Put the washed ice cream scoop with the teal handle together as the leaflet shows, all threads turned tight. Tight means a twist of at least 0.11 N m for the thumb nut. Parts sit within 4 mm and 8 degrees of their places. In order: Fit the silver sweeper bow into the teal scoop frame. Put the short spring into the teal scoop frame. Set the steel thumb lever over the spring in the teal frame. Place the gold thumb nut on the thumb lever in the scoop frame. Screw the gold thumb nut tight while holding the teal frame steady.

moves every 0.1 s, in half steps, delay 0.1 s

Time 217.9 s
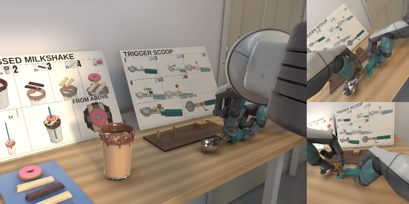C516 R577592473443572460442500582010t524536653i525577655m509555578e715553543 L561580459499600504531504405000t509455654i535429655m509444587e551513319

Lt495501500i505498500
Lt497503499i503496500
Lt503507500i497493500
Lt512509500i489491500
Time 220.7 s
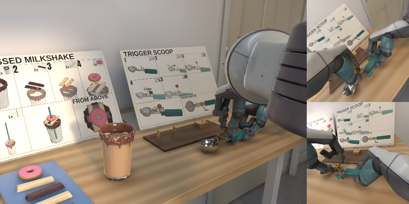C516 R577592473443572460442500582010t524536653i525577655m509555578e715553543 L561580459499600504531504405012t522464653i524419655m509444587e551513319

Lt499490498i501511498
hold
Lt497491498i502509498
Lt496491498i504509497
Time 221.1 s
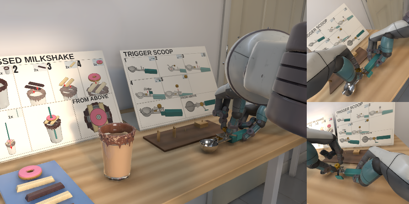C516 R577592473443572460442500582010t524536653i525577655m509555578e715553543 L561580459499600504531504405006t522460653i523423655m509444587e551513319

Lt495490498i506510497
Lt494489498i506511497
Lt495487499i506511498
L498502501t496487499i504512498
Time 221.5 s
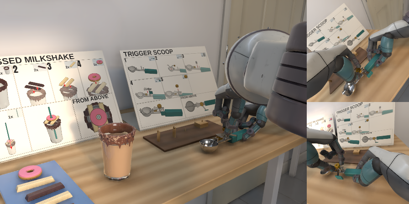C516 R577592473443572460442500582010t524536653i525577655m509555578e715553543 L561580459499600504531504405004t515459653i531425655m509444587e551513319

Lt497487499i502512498
Lt501490499i501509498
Lt499494499i501505499
Lt496499499i504500499
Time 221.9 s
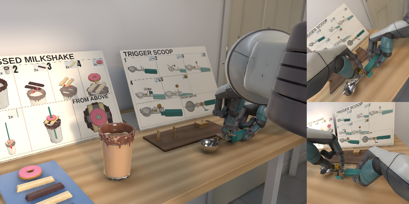C516 R577592473443572460442500582010t524536653i525577655m509555578e715553543 L561580459499600504531504405000t509455654i537429655m509444587e551513319

Lt494501499i504498500
Lt497504499i501495500
Lt505508500i494492500
Lt513509500i488491500
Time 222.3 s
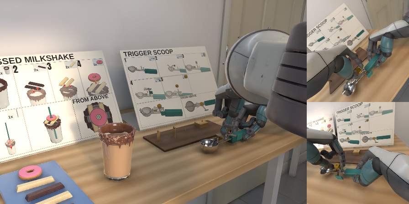C516 R577592473443572460442500582010t524536653i525577655m509555578e715553543 L561580459499600504531504405001t505457653i540426655m509444587e551513319

Lt515508500i486493500
Lt499499500i501501500
Lt502501500i496499500m500501505
Lt504502500i496499500m500501506
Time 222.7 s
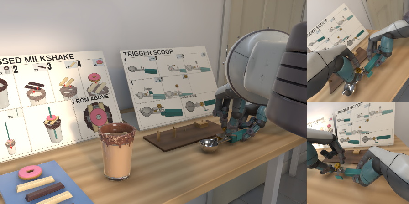C516 R577592473443572460442500582010t524536653i525577655m509555578e715553543 L561580459499600504531504405011t515463654i530420655m509444587e551513319

hold
Li496499500
hold
L498496501500498500500
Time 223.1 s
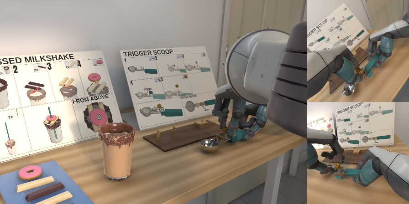C516 R577592473443572460442500582010t524536653i525577655m509555578e715553543 L561580459499600504531504405014t521466653i523418655m509445593e551513319

L498488501500494500500
L499486503500482500500
L499490503500472500500
L500496500499464498500
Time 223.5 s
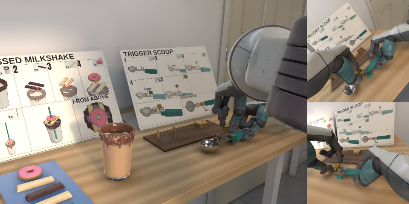C516 R577592473443572460442500582010t524536653i525577655m509555578e715553543 L561578459499600504539504408014t521466653i523418655m509445593e551512319

L500498500499462498500e497488523
L501498502497462499500
L499500503497462499500
L499498503497462499500
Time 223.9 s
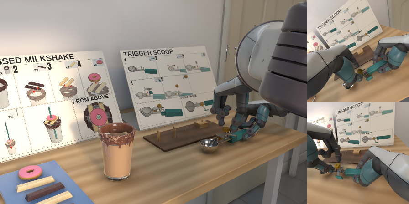C516 R577592473443572460442500582010t524536653i525577655m509555578e715553543 L561577459499600503562503422014t521466653i523418655m509445593e550509323

L500500500497464499500
L500500500498464501500e496484537
L500500500498462501500
L501500502497462499500
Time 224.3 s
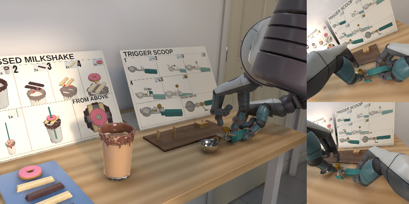C516 R577592473443572460442500582010t524536653i525577655m509555578e715553543 L561577458499600502581502441014t521466653i523418655m509445593e550505331

L499500503497462499500
L499500503497464499500
L499500503497464499500
L499500503497474499500
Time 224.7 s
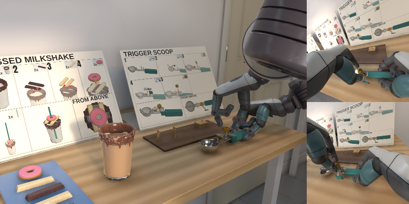C516 R577592473443572460442500582010t524536653i525577655m509555578e715553543 L562577459500600501594501465014t521466653i523418655m509445593e550501340

L499500503498488501500e498498517
hold
L499502498500500500500
hold
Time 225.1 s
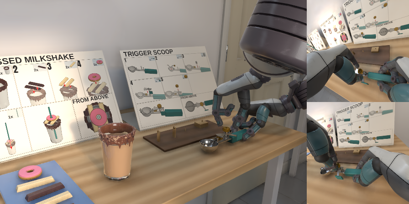C516 R577592473443572460442500582010t524536653i525577655m509555578e715553543 L562576459499600500596501474014t521466653i523418655m509445593e550499344

Lt500502500i500496500m499500502
Lt500514502i501487502m499498519
Lt500526502i504470502m498477546
Lt500539499i507466500m499449556
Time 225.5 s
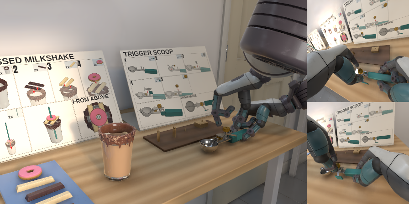C516 R577592473443572460442500582010t524536653i525577655m509555578e715553543 L562576458499600500596501474025t521473655i523409657m508446604e550499344

Lt501532498i509470498m501437541
Li507480496m502452516
Lt500510498
Lt499505499i502496499m501485500
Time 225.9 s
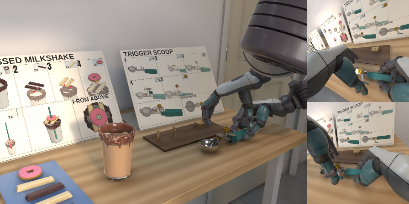C516 R577592473443572460442500582010t524536653i525577655m509555578e715553543 L562576458499600500596501474112t522509653i533373654m508382655e550499344

Li501498500
Lt500502499
hold
Lt500494501i500501500m500501499
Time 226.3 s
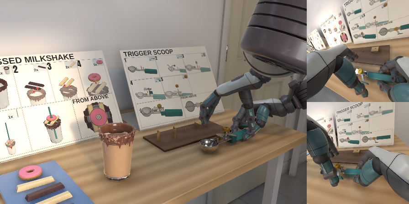C516 R577592473443572460442500582010t524536653i525577655m509555578e715553543 L562576458499600500596501474119t521513652i534371654m509371655e550499344

L498502501499500498500t500491502i500504501m500504500
L498504504t500488501i500506500m500508500
Lt500488500i500506499m500510500
L498506501t500489500i500506499m500511500
